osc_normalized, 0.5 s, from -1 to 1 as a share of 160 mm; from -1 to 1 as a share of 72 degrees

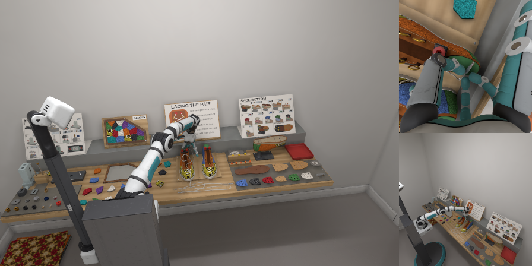R 734 -287 119, 13 29 -95, 87 -50 -3, 13, tips 0 -14 132, 113 -37 129, 9 12 133, -8 12 133, -111 -36 131. Base. Camera -833 -279 1203, 85 -6 -53, -10 -99 -5

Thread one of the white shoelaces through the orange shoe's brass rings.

[-0.005, 0.006, -0.017, 0.000, 0.000, 0.000, 0.92, 0.000, 0.027, 0.003, 0.000, 0.000, 0.000, -0.019, -0.026, 0.000, 0.017, -0.023, -0.001, 0.000, 0.000, 0.000, 0.000, 0.000, 0.000]
